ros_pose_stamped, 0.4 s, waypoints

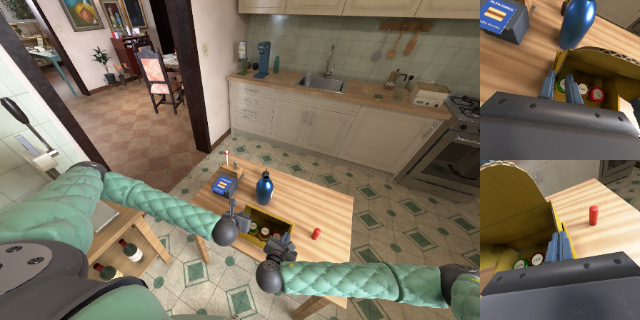R 514 -52 899, 89 -22 -39, -26 -96 -7, 2. L 543 144 912, 75 -10 -66, -7 -100 7, 20. Base. Camera 142 28 1623, 70 23 -67, 31 -95 0
right_pose: {position: {x: 0.5142, y: -0.0523, z: 0.8990}, orientation: {x: 0.824, y: -0.130, z: 0.550, w: 0.044}}
right_gripper: {position: 0.0022}
left_pose: {position: {x: 0.5432, y: 0.1438, z: 0.9124}, orientation: {x: 0.910, y: -0.018, z: 0.412, w: 0.045}}
left_gripper: {position: 0.0205}
base: {forward: 0.0000, left: 0.0000, turn_left: 0.000}

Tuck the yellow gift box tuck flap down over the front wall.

right_pose: {position: {x: 0.5139, y: -0.0524, z: 0.8987}, orientation: {x: 0.824, y: -0.131, z: 0.550, w: 0.045}}
right_gripper: {position: 0.0030}
left_pose: {position: {x: 0.5625, y: 0.1941, z: 0.9528}, orientation: {x: 0.920, y: -0.157, z: 0.358, w: 0.042}}
left_gripper: {position: 0.0536}
base: {forward: 0.0001, left: -0.0001, turn_left: -0.001}
